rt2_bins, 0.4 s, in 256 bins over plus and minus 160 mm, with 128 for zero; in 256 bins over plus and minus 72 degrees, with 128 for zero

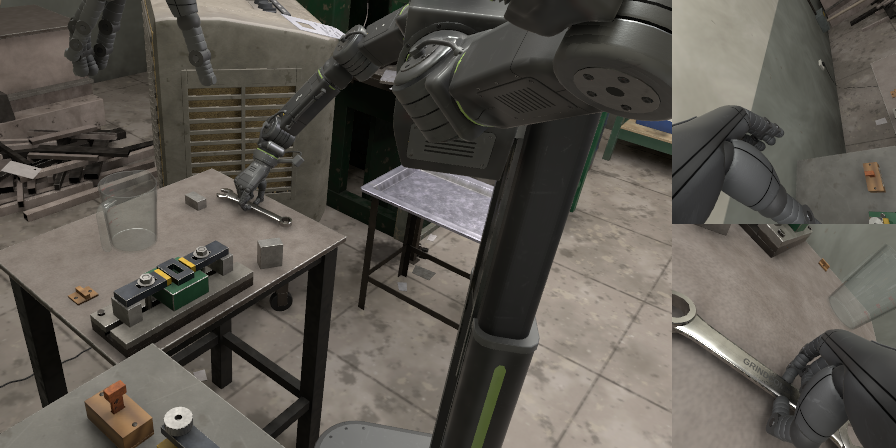R 464 -359 778, 2 0 -100, 51 86 1, 6, tips 12 27 90, 15 52 91, 5 37 53, -9 36 47, -19 35 42. L 333 423 1381, 0 0 -100, -100 0 0, 81, tips 13 10 103, 18 -89 104, 3 -90 105, -11 -90 102, -24 -88 86. Base. Camera 107 901 1548, 10 -85 -52, -98 -16 8

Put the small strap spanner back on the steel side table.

0 128 128 127 128 128 128 255 128 128 128 128 128 128 128 128 128 128 128 128 128 128 128 128 128 128 128 128 128 0 128 128 128 128 128 128 128 128 128 128 128 128 128 128 128 128 128 128
